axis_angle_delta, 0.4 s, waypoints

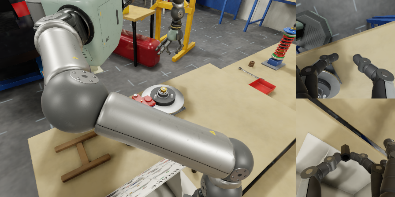R 559 -508 109, -1 -1 -100, -5 -100 1, 13, tips 0 -17 144, 23 79 145, 0 14 146, -23 79 145. L 375 341 195, 0 2 -100, 92 40 1, 28, tips 0 24 145, 23 -103 129, 0 -22 146, -23 -99 132. Base. Camera 447 -678 707, -16 72 -67, 97 23 1

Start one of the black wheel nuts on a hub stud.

right position: 4.8 5.7 1.0; rotation: 0.02 -0.01 1.00 12.4; gripper: 0.1; thumb: 0.0 1.4 -0.6; index: 0.0 0.1 -0.1; middle: 0.0 -2.1 -0.9; ring: 0.0 0.0 0.0
left position: 0.0 0.0 0.0; gripper: 2.8; thumb: 0.0 0.0 0.0; index: 0.0 0.0 0.0; middle: 0.0 0.0 0.0; ring: 0.0 -0.4 -0.4
base: 0.0 0.0 0.0
